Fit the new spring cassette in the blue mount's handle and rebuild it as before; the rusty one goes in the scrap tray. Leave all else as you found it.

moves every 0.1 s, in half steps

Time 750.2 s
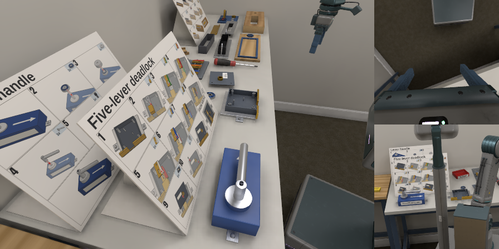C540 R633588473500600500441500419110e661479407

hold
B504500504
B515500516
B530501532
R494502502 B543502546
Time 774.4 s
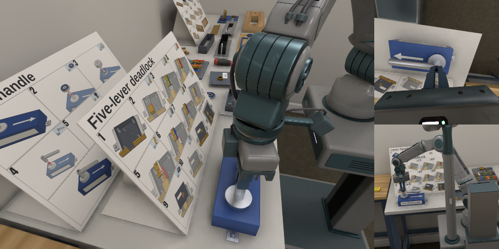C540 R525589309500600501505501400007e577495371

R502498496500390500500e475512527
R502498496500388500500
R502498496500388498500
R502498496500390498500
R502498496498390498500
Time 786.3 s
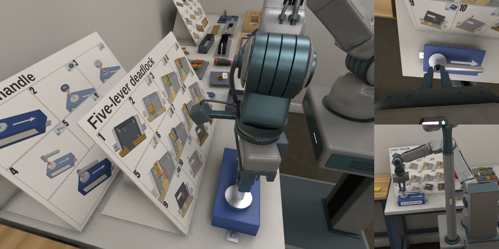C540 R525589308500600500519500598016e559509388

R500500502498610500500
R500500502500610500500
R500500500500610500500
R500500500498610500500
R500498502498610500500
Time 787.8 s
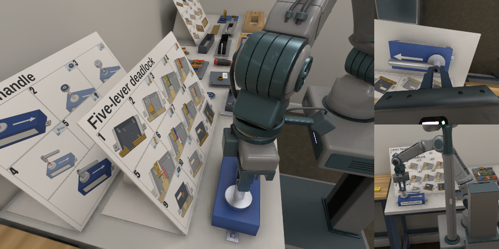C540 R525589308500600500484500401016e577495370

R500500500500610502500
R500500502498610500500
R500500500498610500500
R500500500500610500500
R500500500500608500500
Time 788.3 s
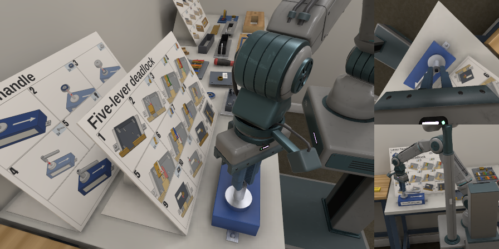C540 R525589308500600500407500463016e583493364

R500500502500608500500
R500500502500610500500
R500500500500608500500e515498485
R500500500500574502500
hold
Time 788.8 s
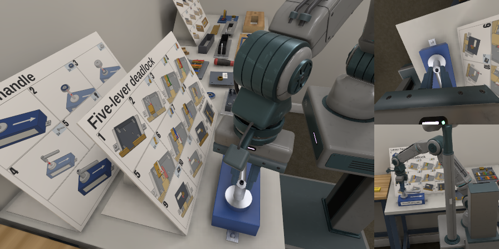C540 R525589308500600500411500545016e587493359

R500498502500504500500
R500498500500500500484
R500500500
hold
hold
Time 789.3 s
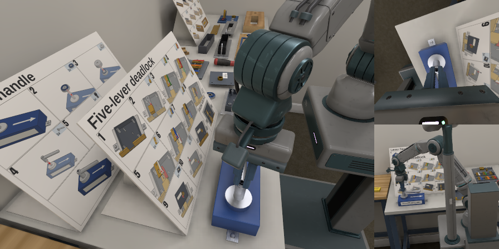C540 R525589309500600500411500545006e587493359

hold
hold
R502500500500458500500
R502500500500414500500
R502500500500398498500
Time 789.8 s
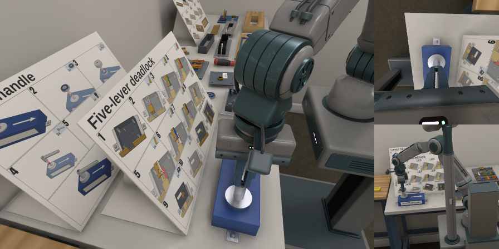C540 R525589309499600500400499506006e586493361

R502500500500398498500
R502500500500398500500
R502500500500398500500
R502500500502398498500
R502500498502398498500e477508523
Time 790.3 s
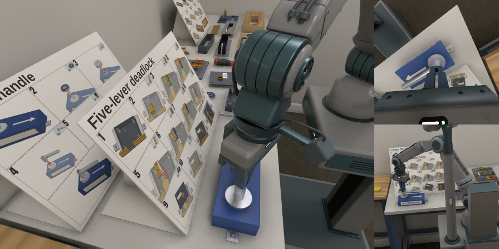C540 R525589309500600501438500422006e582493366

R500500498500398500500
R500500498498398500500
R500500498500398498500
R500500498500398498500
R500500498500398500500
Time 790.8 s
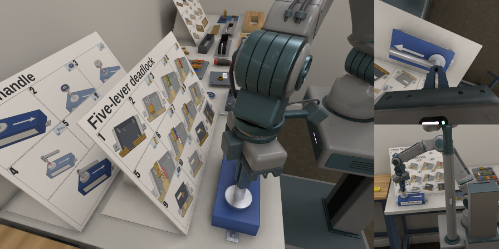C540 R525589309500600500529500404006e576495372

R502500498500398500500
R502500498500398500500
R500500498500398500500
R502500496500398500500e475516525
R502500496500406500500
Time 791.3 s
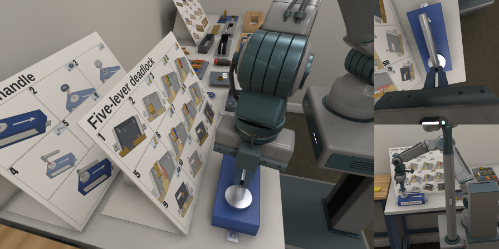C540 R525589309500600501595500468006e571498377

R502500496498442500500
R502500496498478500500
hold
hold
R500500500500500500500
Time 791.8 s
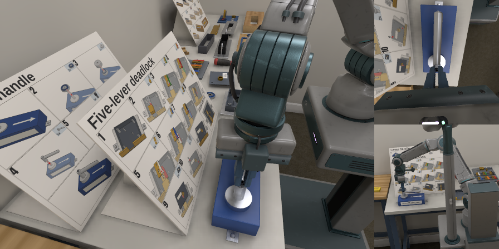C540 R525589309500600500599500485006e569499379

hold
hold
hold
R502500498500502500528
hold
R500500500500500500500
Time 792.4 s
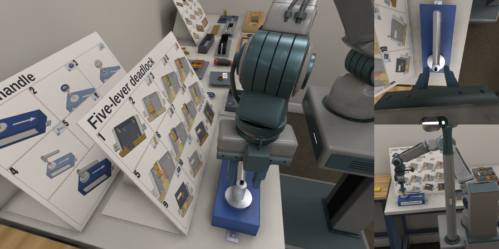C540 R525589308500600500599500485034e569499379

hold
R498500502500504500500
R500500500500538500500
R502500498500580500500
R502500498498604500500
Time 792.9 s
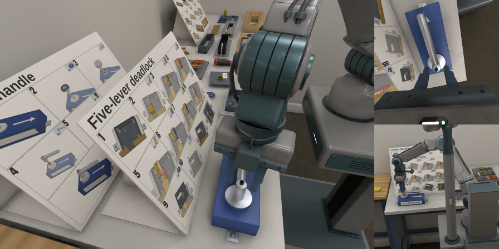C540 R525589308500600500586500448034e571498377

R500500500498608500500
R500500500500608500500
R502498498500608500500
R502500500498608500500
R500500502498608500500e515494485
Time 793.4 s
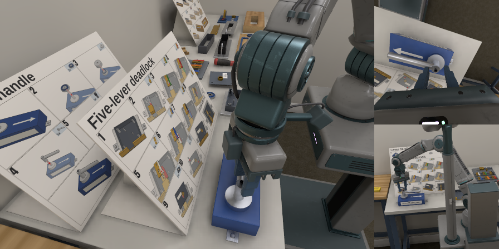C540 R525589308500600500501500400034e577495371

R500500502500608500500
R500500500500608500500
R500498500500608500500
R500498502500608500500
R500500502500608500500
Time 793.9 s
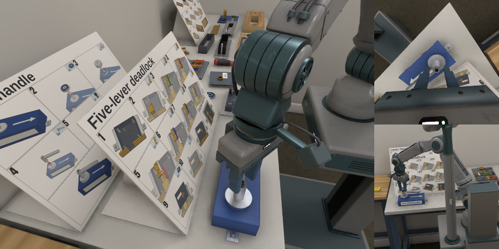C540 R525589308500600500415501447034e582494365

R500500500500608502500
R500500500500608502500
R502500502498604500500
R503502514498570500500
R507506528500528500500
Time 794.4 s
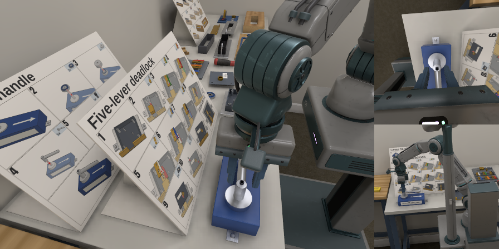C540 R525589310500600500403500526034e587492361

R507516530
R507530522
R504534510
R502530504
R500518500
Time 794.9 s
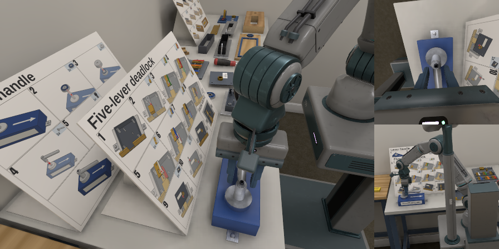C540 R527596314500600500404500526034e586492362

R500506500
hold
hold
R500500500500500500466
hold
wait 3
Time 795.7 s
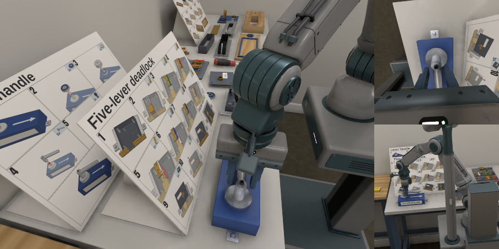C540 R527597314500600500404500526020e586493361

hold
hold
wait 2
R502496500
R502492500
R502490500
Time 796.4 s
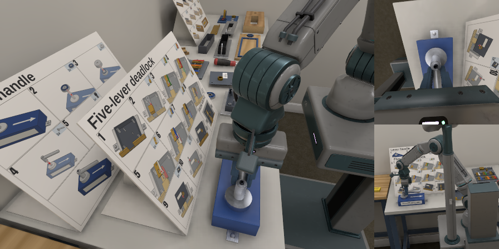C540 R526596314500600500404500526017e586492361

hold
R500494500
hold
hold
R502496500
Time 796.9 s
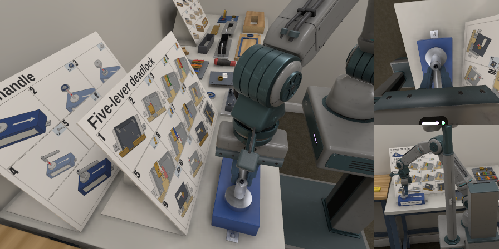C540 R526595314500600500404500526017e586492362

hold
hold
hold
R502482500
R502466500
R500456500
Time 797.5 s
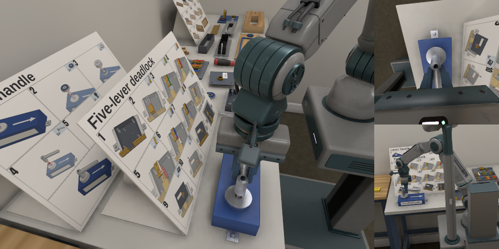C540 R526592314500600500404500526017e588491362

R504456504e511486518
R515460529
R528468559
R538478584
R544490594
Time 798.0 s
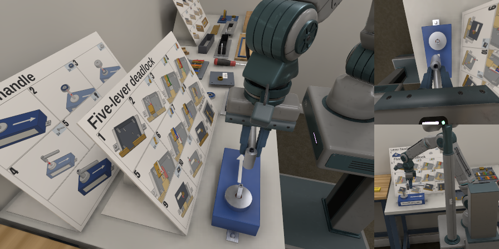C540 R532583325500600500403500526017e596484371

R546498598
R548500600
R548502600
R546508594
R535540574
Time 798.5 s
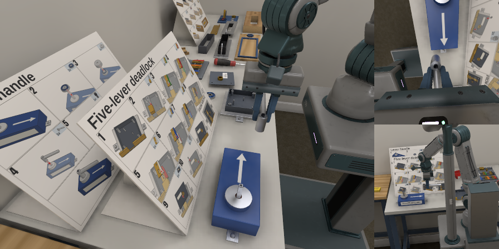C540 R544583352500600499403500526017e610476385

R524572549
R511592522496500500500
R504592504490500504500
R500580496482500505500
R498562494476500507500
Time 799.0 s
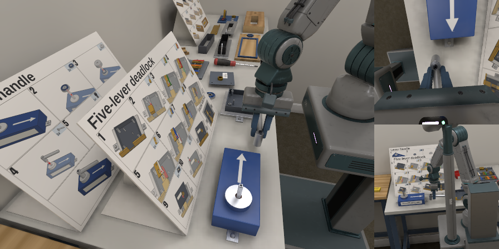C540 R547606357498600492403501526017e601479384

R498540498484500505500
R500520500
R500506498
hold
hold
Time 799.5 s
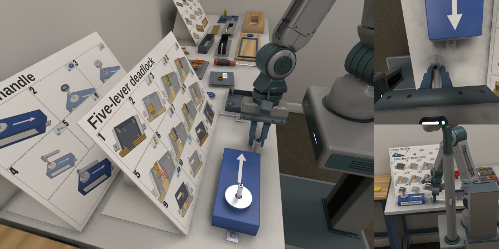C540 R547612357496599485403500526017e596481385

R500500500500500500517
hold
hold
hold
hold
hold
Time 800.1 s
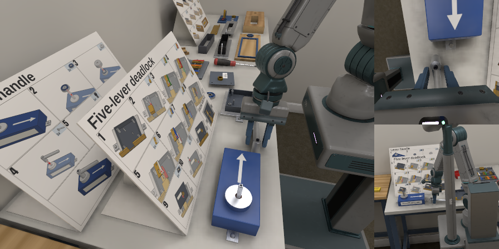C540 R547612357496599485403500526034e596481385

R502488502
R502476504
R502464506
R502456506500500500534
R500434504502500500500
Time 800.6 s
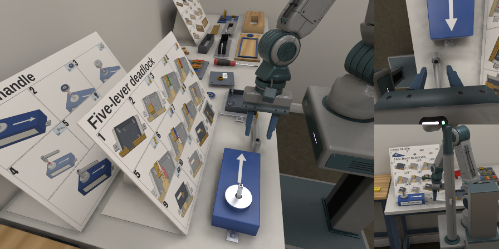C540 R548603358496599485403500526061e602478387

R496416496504502498500
R485418471506500498500
R474438445506500498500
R465466422506500498500
R460490412506500498500
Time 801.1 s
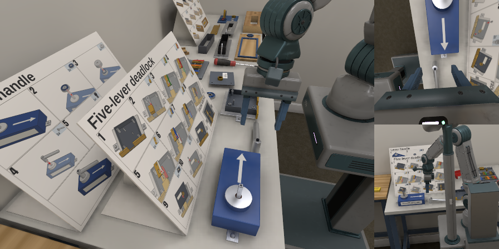C540 R542587345497599490404500526068e609476385

R458500408506500498500
R458502408506500498500
R458500408504500498500
R458502408504500498500
R458504408506500498500
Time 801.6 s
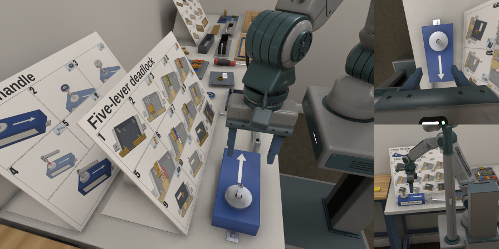C540 R530587320500600496404501527068e594485371

R462512414506500500500
R473538439504500500500
R483562465504500500500
R493560486502500500500
R500544496
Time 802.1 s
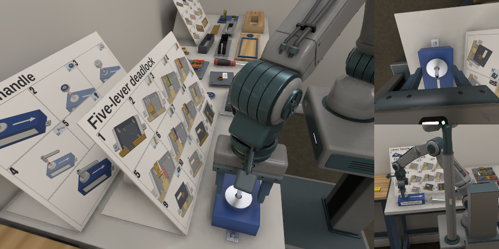C540 R525599308500600501404500527068e583496359

R502530502
R500522502e488508501
R500514500
hold
hold
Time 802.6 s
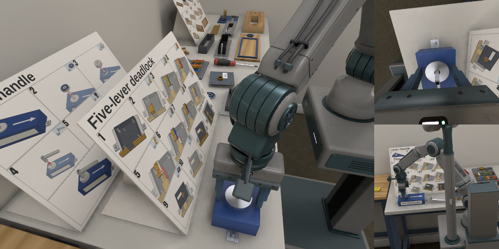C540 R525603308500600500404500527068e581498358

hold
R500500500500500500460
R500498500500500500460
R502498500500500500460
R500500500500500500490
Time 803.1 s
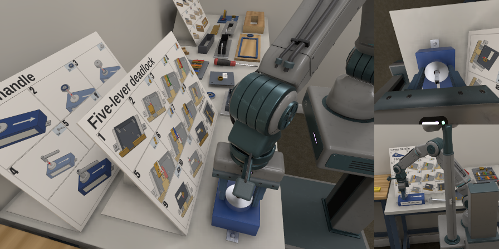C540 R525603309500600500404500527053e581497358

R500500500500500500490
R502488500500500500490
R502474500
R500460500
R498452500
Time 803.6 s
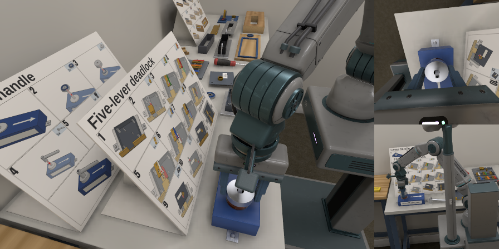C540 R525597308500600500404500526054e583496359

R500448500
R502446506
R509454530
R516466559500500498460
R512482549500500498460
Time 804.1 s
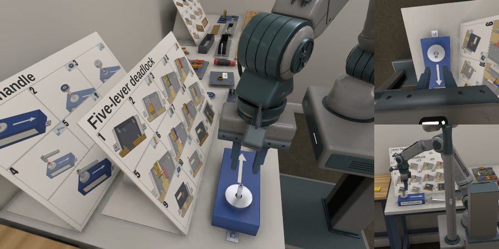C540 R527585316500600500404500527013e589489365

R505494518500500500471
R500502500
hold
R500500502500500500540
R498502492500500500540
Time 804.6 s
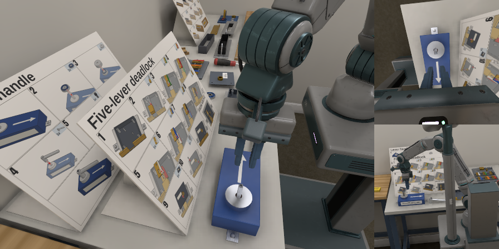C540 R527585317500600500404500526031e590488367

R493504478500500500540
R491510470500500500528
R491514468
R493524474
R495536482
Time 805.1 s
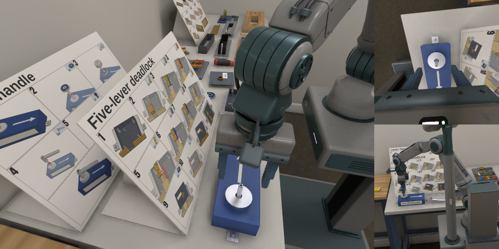C540 R525589310500600500404500526068e586492362

R496546490
R498550496
R500550500
R502544502
R502530500
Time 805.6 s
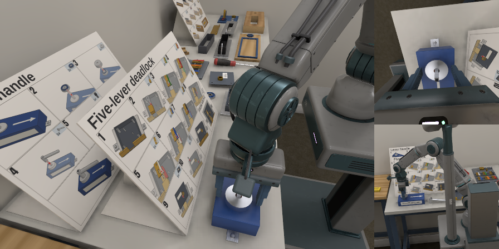C540 R525602309500600500404500527068e582497358

hold
hold
hold
hold
R500500502500500500460
R500500502500500500460
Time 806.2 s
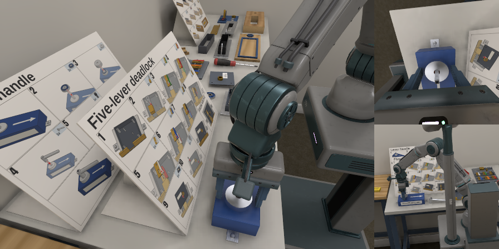C540 R525603309500600500404500526053e582497358

R500500500500500500460
R500500500500500500490
R500496500500500500490
R500480500500500500490
R500464500
R500454500
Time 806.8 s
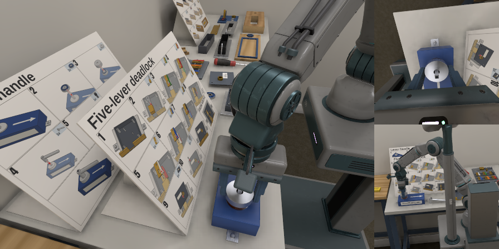C540 R525598309500600500404500526053e583496359

R500454500
R500454500
R502454508
R509460532
R516468559
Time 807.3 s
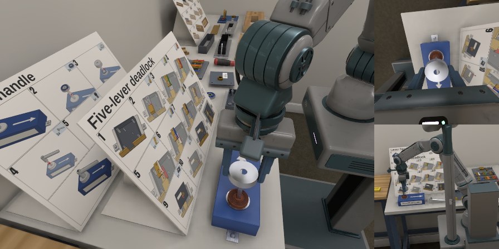C540 R526586313500600500404500526053e588491363

R523484581
R524506587
R521542573
R514566553
R507572526
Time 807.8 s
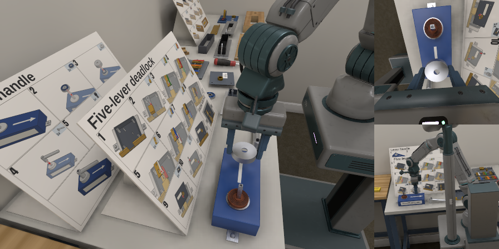C540 R531595331500600500404500527053e592485372

R504560508
R502542500
R500524500
R500510500
hold
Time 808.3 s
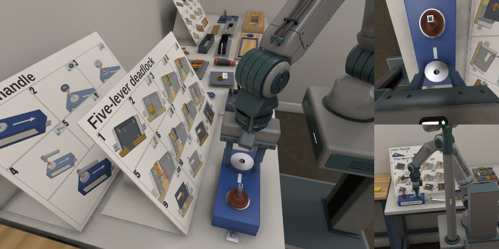C540 R531603332500600500404500527053e588488369

hold
R500500500500498500515
hold
R500500500500500500500
hold
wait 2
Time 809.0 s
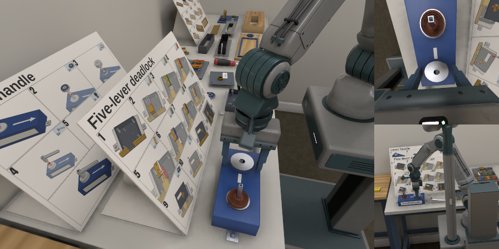C540 R531603332500600500403500526068e588488369

R497480484
R490464464
R483472433e487514479
R476492415500500500488
R475504419
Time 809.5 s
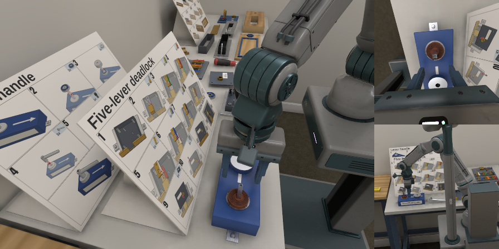C540 R527598316500600500403500526056e586491365

R483508435
R490516462
R495526482
R498518492
hold
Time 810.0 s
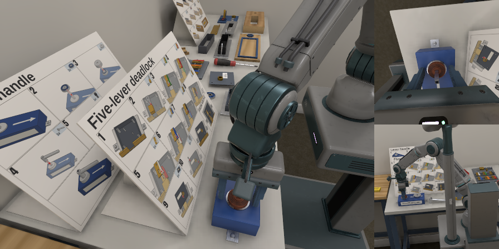C540 R525602308500600500403500526056e582497358

hold
R500500502
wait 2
R500500500500500500460
R500500500500500500460
R500500500500500500460
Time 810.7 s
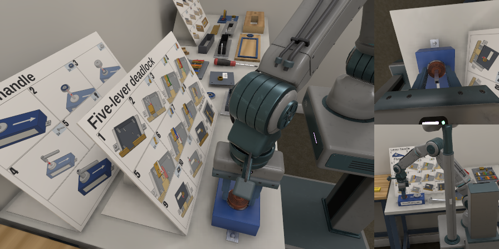C540 R525602309500600500403500526040e582497358

R500500500500500500490
R500492500500500500490
R500476500500500500490
R500462502
R500456502
R500458500
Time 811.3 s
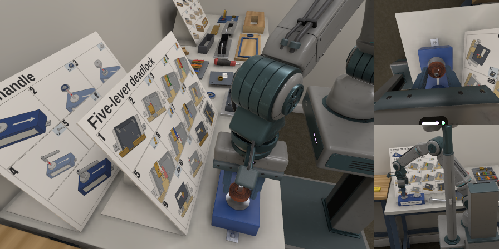C540 R525596309500600500403500526040e584495360

R500458500
R505460516500494500500
R512464547500484500500
R521472575500476498500
R526486595500472498500
